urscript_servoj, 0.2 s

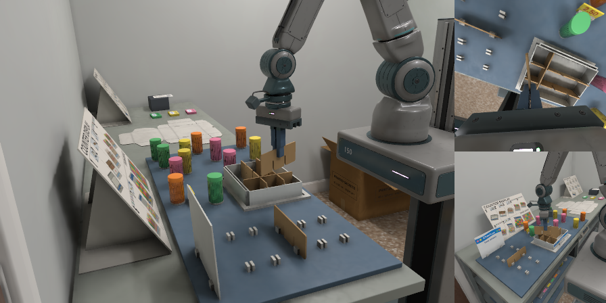R joints 16 18 9 134 -5 28 -28, 407 -44 148, 0 1 -100, 43 -90 -1, 2. Torso joints 613. Camera 827 777 467, -30 -90 -32, -94 34 -5
servoj([0.2726, 0.3149, 0.1561, 2.3406, -0.0852, 0.4929, -0.4893])
rq_move(250)
set_torso([0.613])

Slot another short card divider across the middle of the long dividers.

servoj([0.3242, 0.3424, 0.0652, 2.2868, -0.0409, 0.5077, -0.3797])
rq_move(255)
